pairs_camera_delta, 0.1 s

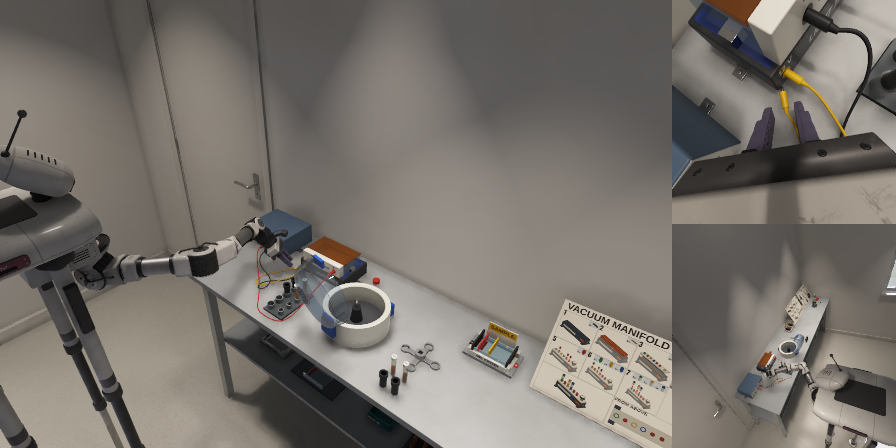R -199 160 1907, 59 66 47, 11 51 -85, 29. Base. Camera 1177, -1 -85 -52

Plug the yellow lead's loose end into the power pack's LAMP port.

position x=+17 y=+12 z=+9 rotation rx=+0.1 ry=+0.0 rz=-0.1 | base forward=+0 left=+0 turn_left=+0.0
